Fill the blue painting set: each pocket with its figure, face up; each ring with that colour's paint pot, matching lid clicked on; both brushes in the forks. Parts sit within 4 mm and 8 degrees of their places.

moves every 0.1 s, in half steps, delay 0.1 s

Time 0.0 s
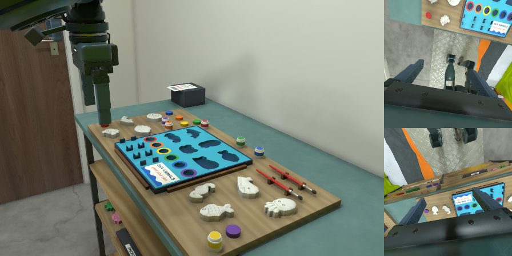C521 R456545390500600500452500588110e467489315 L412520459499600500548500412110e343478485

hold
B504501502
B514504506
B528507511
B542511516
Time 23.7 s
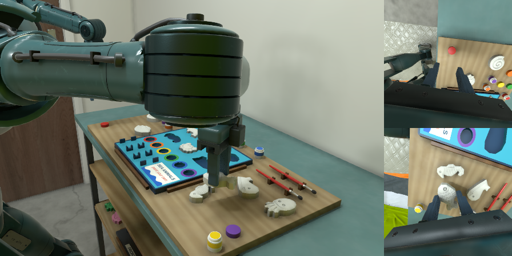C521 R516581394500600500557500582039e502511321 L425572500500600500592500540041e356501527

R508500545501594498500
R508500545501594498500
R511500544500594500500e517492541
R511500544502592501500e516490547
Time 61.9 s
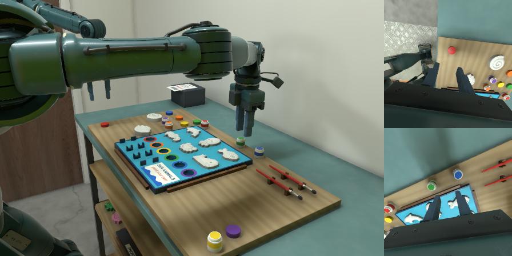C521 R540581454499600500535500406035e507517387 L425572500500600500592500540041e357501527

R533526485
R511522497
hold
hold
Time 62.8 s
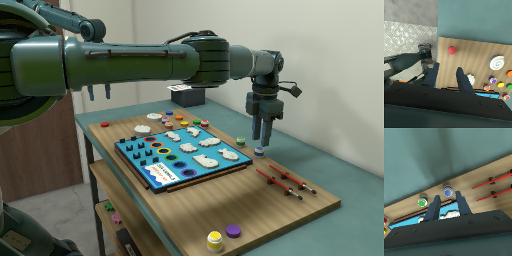C521 R549586450500600500535500406035e506521389 L425572500500600500592500540041e357500527

R500538500
R500538500
R500526500
R502512501
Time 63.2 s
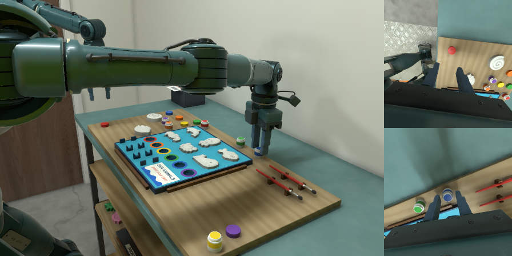C521 R549593450500600500535500406035e505524390 L425572500500600500592500540041e357501527

hold
hold
R500500500500500500482
hold
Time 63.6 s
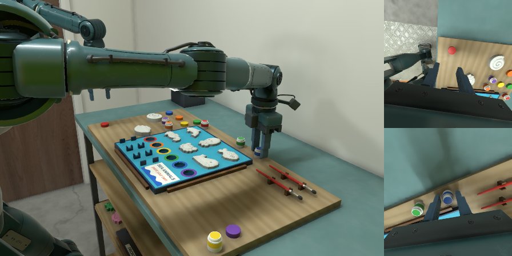C521 R549595450500600500535500406035e505525390 L425572500500600500592500540041e357500527

hold
hold
R500498500
R500488500500500500492
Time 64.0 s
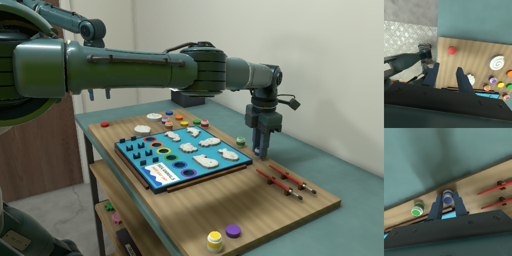C521 R549595450500600500535500406025e505525390 L425572500500600500592500540041e357500527

R498472499
R490446496
R479430492e515450467 Le499500502
R451444484
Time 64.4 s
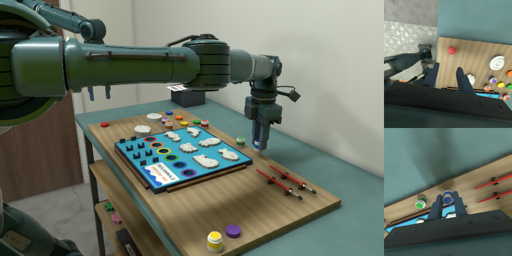C521 R547587449500600500535500406025e506522388 L425572500500600500592500540041e357501527

R422472473
R403492466
R395496464
R389500463
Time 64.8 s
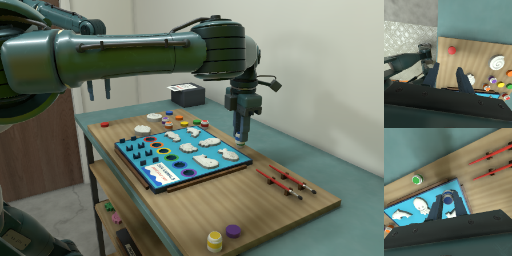C521 R531581444501600500535500406025e511514374 L425572500500600500592501540041e357501527

R389502463
R389502463
R391502464e501488472
R402514468
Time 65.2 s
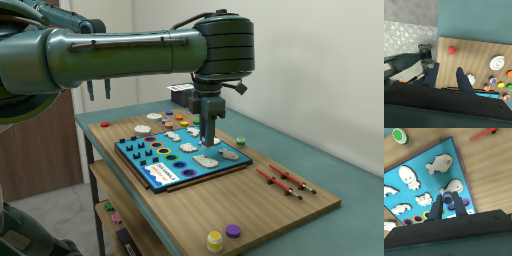C521 R508581436501600500535500406025e512511363 L425572500500600500592500540041e357501527

R420532474
R449542483
R476538493
R494524499
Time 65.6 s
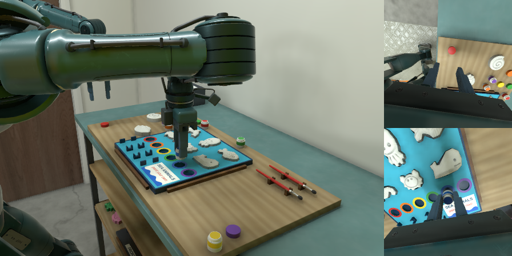C521 R494587431500600500535500406025e512512361 L425572500500600500592500540041e357500527

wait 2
R500500500
hold
R500502500
R502506501
R502510501
